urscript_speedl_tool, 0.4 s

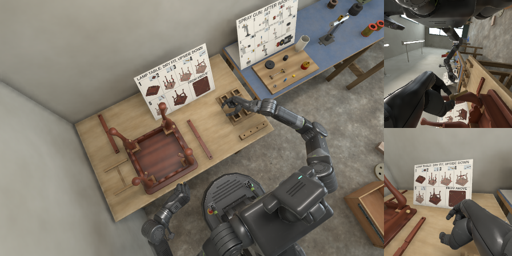R 182 1046 443, -65 71 -26, -47 -11 88, 20, tips 15 22 124, 15 71 125, 6 43 74, -10 40 66, -21 39 60. L -44 969 49, 2 61 79, -89 37 -27, 4, tips 15 -33 124, 16 -58 125, 7 -45 63, -10 -43 56, -22 -42 51. Base. Camera 1181, 0 95 31, 100 0 0

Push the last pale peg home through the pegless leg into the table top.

speedl(in_tool([0.001, -0.001, 0.000, 0.00, 0.00, 0.00]), a=5) # right
rq_move(201) # right
set_thumb([0.000, 0.000, 0.000]) # right
set_index([0.000, 0.000, 0.000]) # right
set_middle([0.000, 0.000, 0.000]) # right
set_ring([0.000, 0.000, 0.000]) # right
set_little([0.000, 0.000, 0.000]) # right
speedl(in_tool([0.052, 0.185, -0.119, -0.39, 0.00, -0.50]), a=5) # left
rq_move(255) # left
set_thumb([0.000, 0.000, 0.000]) # left
set_index([0.000, 0.000, 0.000]) # left
set_middle([0.000, 0.000, 0.000]) # left
set_ring([0.000, 0.000, 0.000]) # left
set_little([0.000, 0.000, 0.000]) # left
set_base([0.000, 0.000, 0.000])
